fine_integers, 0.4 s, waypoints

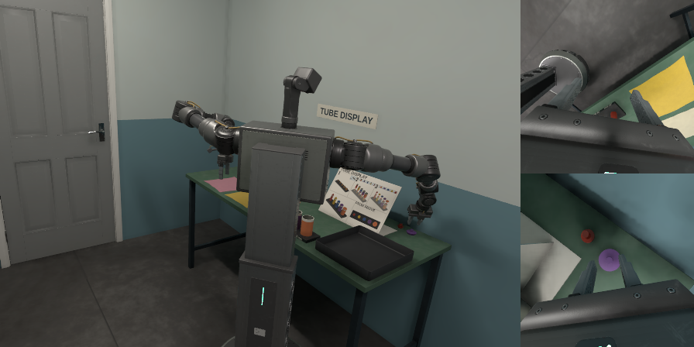R 590 -638 872, 45 8 -89, 18 -98 0, 40. L 431 400 1032, 0 0 -100, 100 1 0, 88. Base. Camera -1347 -240 1636, 93 23 -30, 26 -96 7
59024,-63809,87232,-30029,-2710,-7208,4048,43071,40009,103164,22142,22265,-24,8838,0,0,0

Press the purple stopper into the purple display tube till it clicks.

59849,-63789,82735,-30034,-2707,-7206,4048,43080,40020,103154,22142,22264,-27,8838,-1,0,-1
